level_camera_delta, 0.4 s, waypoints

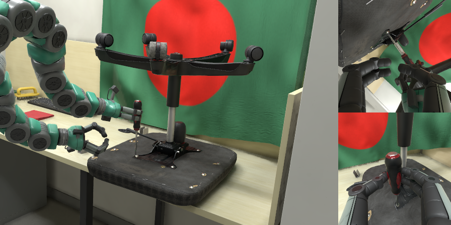R -103 348 1324, 75 26 61, 62 1 -78, 25, tips 0 -21 144, 12 21 146, -12 21 145. L -194 435 1261, 89 13 44, -27 -63 73, 12, tips 0 15 129, 12 -14 130, -12 -14 130. Camera 591, 2 25 97, 100 -7 0

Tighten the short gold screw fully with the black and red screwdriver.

R507495499501457500485t500527488i500476490m500479491 L500500500500500500501t500500500i500500500m500500500
